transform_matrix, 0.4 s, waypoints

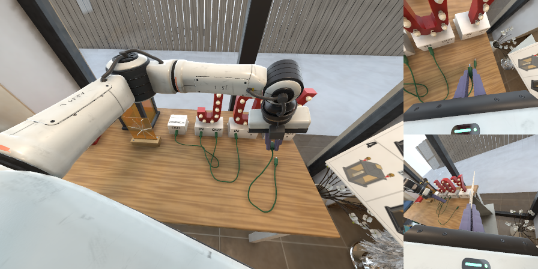R 462 -522 301, 54 68 -50, 47 -73 -49, 3. L 484 -92 128, 26 -27 -93, 7 -95 30, 13. Base. Head 21 48. Camera 143 29 489, 62 24 -74, 37 -93 0
right matrix: 0.699 0.466 0.542 0.462 -0.037 -0.734 0.678 -0.522 0.714 -0.494 -0.496 0.301; gripper: 0.003
left matrix: 0.964 0.070 0.256 0.484 0.141 -0.952 -0.271 -0.092 0.225 0.297 -0.928 0.128; gripper: 0.013
base: 0.000 0.000 0.000
head: 0.375 0.839

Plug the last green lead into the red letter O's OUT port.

right matrix: 0.701 0.465 0.541 0.462 -0.039 -0.732 0.680 -0.522 0.712 -0.498 -0.495 0.302; gripper: 0.000
left matrix: 0.906 0.244 0.347 0.552 0.294 -0.951 -0.098 -0.053 0.306 0.191 -0.933 0.063; gripper: 0.000
